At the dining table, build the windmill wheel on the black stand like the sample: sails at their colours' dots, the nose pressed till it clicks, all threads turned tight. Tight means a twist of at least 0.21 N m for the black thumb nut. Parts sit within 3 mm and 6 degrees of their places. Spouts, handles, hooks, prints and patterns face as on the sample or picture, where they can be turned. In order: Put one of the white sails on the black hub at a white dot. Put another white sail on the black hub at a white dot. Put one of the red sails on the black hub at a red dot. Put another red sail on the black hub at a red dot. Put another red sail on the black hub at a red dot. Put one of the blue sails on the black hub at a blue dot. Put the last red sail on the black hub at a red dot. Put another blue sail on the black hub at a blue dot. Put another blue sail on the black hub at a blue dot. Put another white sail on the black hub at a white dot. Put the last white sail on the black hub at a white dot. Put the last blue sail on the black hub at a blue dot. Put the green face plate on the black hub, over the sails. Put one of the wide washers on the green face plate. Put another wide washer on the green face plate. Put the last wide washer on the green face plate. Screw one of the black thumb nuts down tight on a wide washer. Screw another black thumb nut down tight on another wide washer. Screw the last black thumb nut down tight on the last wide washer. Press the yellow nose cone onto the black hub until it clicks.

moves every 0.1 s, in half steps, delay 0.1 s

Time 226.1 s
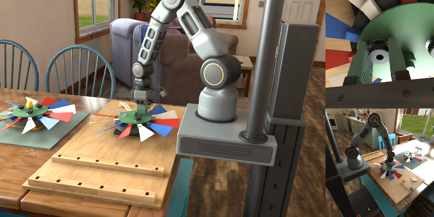C521 R485637577500600500475500403025e516512553

R499500498501614502500
R499500498499614503500
R500500500499614503500
R499500498501612502500
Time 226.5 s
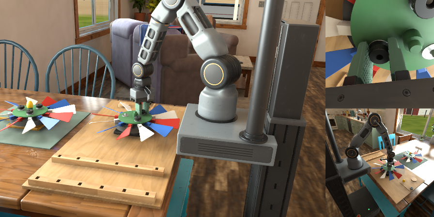C521 R485637577501600500411501454025e516512553

R499500498501614502500
R499500498499612503500
R499500498499612503500
R499500498501612502500
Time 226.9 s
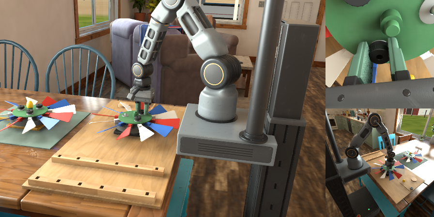C521 R485637577501600500410501544025e516512553

R499500498501612502500
R497500499501614502500
R497500499501614502500
R497500499501610502500
